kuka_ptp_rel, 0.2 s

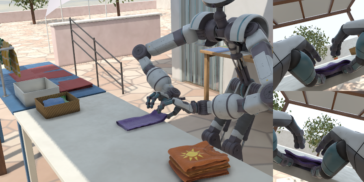R joints 90 45 -120 122 -58 -78 132, 614 -38 43, 76 40 -51, 56 0 83, 48, tips 22 22 153, 30 90 155, 6 91 154. L joints 69 50 -96 122 -63 -65 123, 608 44 40, 76 -39 -52, -56 1 -83, 43, tips 21 -27 153, 30 -90 155, 6 -90 154. Torso joints 450. Base. Camera 1618 1519 747, -47 -83 -30, -86 51 -5

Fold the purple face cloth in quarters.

R: PTP_REL {A1 -0.16, A2 0.05, A3 -0.07, A4 0.12, A5 0.15, A6 0.06, A7 -0.31}
R: GRIP(45.2)
R: SET_thumb({thumb_x 0.2, thumb_y -2.7, thumb_z 0.1})
R: SET_index({index_x 0.0, index_y -4.4, index_z 0.0})
R: SET_middle({middle_x 0.0, middle_y -3.1, middle_z 0.0})
L: PTP_REL {A1 -0.14, A2 0.06, A3 0.00, A4 0.06, A5 0.34, A6 0.12, A7 -0.09}
L: GRIP(35.2)
L: SET_thumb({thumb_x 0.1, thumb_y -1.9, thumb_z 0.0})
L: SET_index({index_x 0.0, index_y 3.1, index_z 0.0})
L: SET_middle({middle_x 0.0, middle_y 2.9, middle_z 0.0})
